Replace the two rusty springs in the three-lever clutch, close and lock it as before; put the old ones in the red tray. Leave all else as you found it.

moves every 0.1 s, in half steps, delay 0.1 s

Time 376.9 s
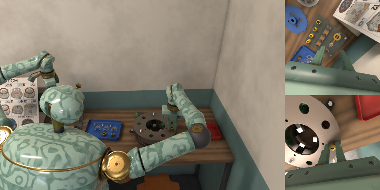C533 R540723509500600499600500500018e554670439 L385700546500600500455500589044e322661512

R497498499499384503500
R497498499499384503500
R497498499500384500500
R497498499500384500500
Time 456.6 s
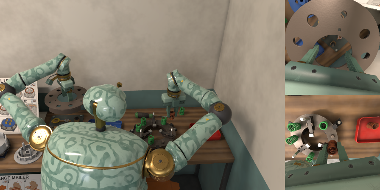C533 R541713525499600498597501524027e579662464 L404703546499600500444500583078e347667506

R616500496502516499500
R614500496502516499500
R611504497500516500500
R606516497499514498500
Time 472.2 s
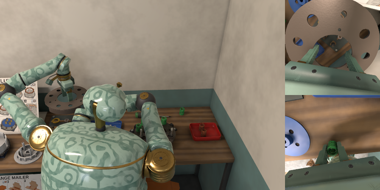C533 R436741488500600499599501516028e506671497 L404703546499600500444500583078e347667506

R501442497
R501446496
R501464496
hold
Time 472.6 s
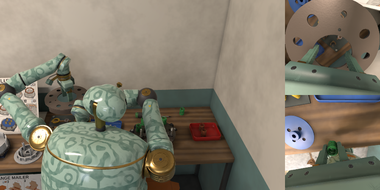C533 R436730488500600499599501516028e507665495 L404703546499600500444500583078e347667506

hold
hold
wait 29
R499490498500502500500
R500446500500518500500
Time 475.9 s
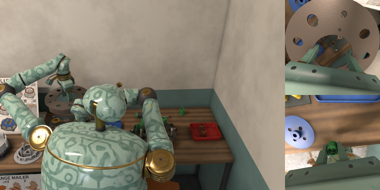C533 R436729488500600499599500516028e507664495 L404703546499600500444500583078e347667506

R508404499500534500500
R538400500500544500500
R573426505500548500500
R605460512500548500500
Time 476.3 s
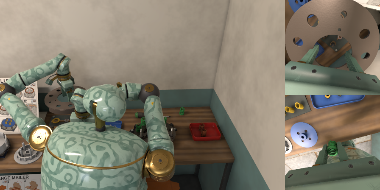C533 R439714488499600499600501496028e511656492 L404703546500600500444500583078e347667506

R622484513499546498500e620504494
R630498512499544498500e624512487
R630500512499542498500
R630500512499542498500
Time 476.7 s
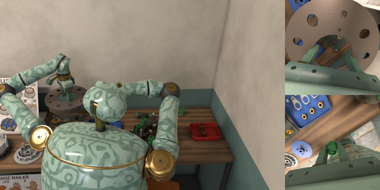C533 R462709492499600499593501463028e535655491 L404703546500600500444500583078e347667506

R630502512499542498500
R630502512499544498500
R628500513499542498500
R628500513499542498500
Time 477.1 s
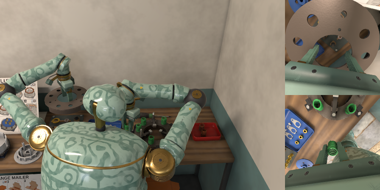C533 R489709495498600499578501437028e560658481 L404703546500600499444500583078e347667505

R630500512499542496500
R630500512499544496500
R624504512499542498500
R595522507499532498500
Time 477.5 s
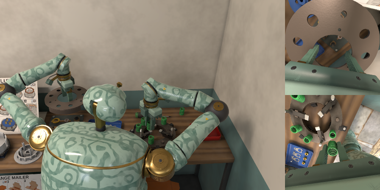C533 R515709499499600499555499416028e578661465 L404703546500600500444500583078e347667505

R562538503499520498500
R530530501
R510512499
R503500497502500499500
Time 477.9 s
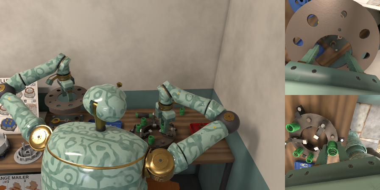C533 R529715500499600498540499408028e586666456 L404703546499600500444500583078e347667506

hold
hold
hold
hold
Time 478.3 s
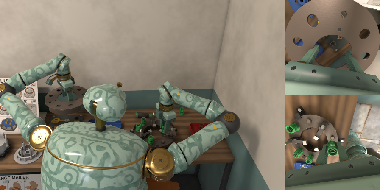C533 R530715500499600499540499408028e586667456 L404703546499600500444500583078e347667506

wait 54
R499520496
R499542496
R499554496
R501550497
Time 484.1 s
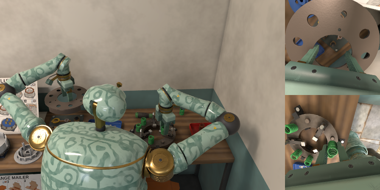C533 R529720500499600498540499408028e586669456 L404703546499600500444500583078e347667506

R501538496
R501524496
R499516496
R499514498
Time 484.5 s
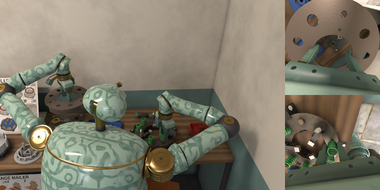C533 R529728500499600498540499408028e587673457 L404703546499600500444500583078e347667506

R499514498
R501514497
R501508497
R501502497
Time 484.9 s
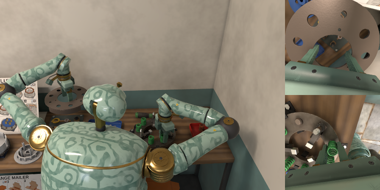C533 R529732500499600499540499408028e588675457 L404703546499600500444500583078e347667506

hold
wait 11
R501498497502500499518
hold
hold
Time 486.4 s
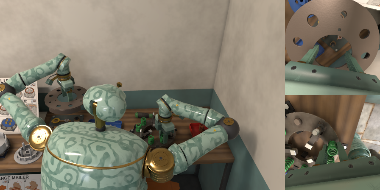C533 R529732500499600499540499408036e588675457 L404703546499600500444500583078e347667506

hold
R499490498
R501452497
R502414499
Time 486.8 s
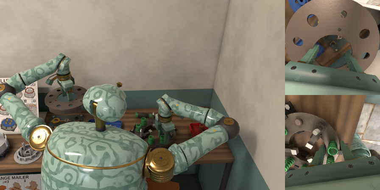C533 R529731500500600499540499408046e588675457 L404703546499600500444500583078e347667506

R506398513e484442497 Le502496499
R512408532
R524432561
R534456586
